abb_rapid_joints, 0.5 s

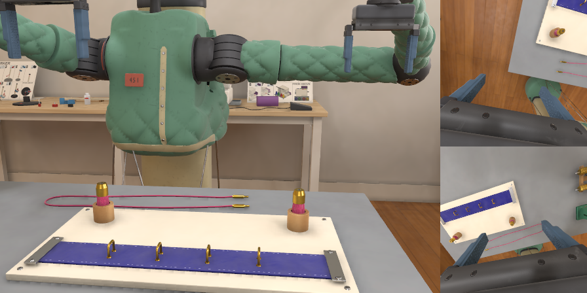R joints 108 22 -88 94 -73 97 -107, 746 57 339, 0 0 -100, 0 -100 0, 110. L joints -63 82 91 122 102 -115 30, 458 618 306, -1 -1 -100, 5 -100 0, 110. Torso joints 487. Camera 1350 447 334, -96 -17 -23, -18 98 0
T_ROB_R: MoveAbsJ [108.2,21.9,-88.3,93.5,-72.7,97.1,-107.0], vmax, fine, tool0;
T_ROB_R: g_MoveTo 110.0;
T_ROB_L: MoveAbsJ [-63.3,81.9,91.3,122.1,102.3,-115.2,29.8], vmax, fine, tool0;
T_ROB_L: g_MoveTo 110.0;
Set_torso [487.2];

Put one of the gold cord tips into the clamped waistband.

T_ROB_L: MoveAbsJ [-58.4,81.5,85.4,122.6,101.8,-114.2,33.9], vmax, fine, tool0;
